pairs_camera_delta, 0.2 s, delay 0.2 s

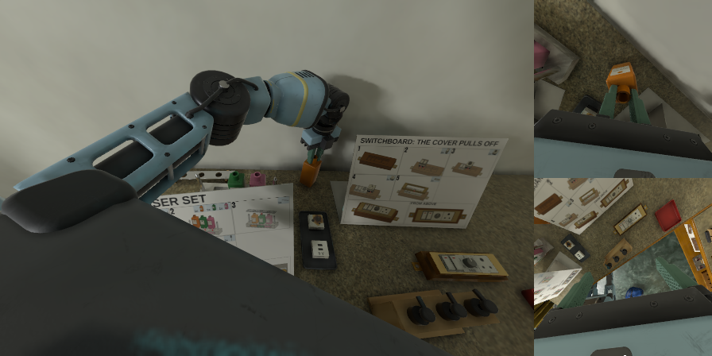R 479 -25 130, 0 64 77, 91 33 -27, 110. L 166 -69 635, -1 64 77, 91 -32 28, 22. Base. Head 25 50. Camera 583, 0 -64 -77

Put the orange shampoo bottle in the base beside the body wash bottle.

R: position x=-1 y=+0 z=+0 | L: position x=-68 y=-43 z=-54 rotation rx=-0.1 ry=-11.1 rz=-13.1 grip=-22 | base forward=+0 left=+0 turn_left=+0.0
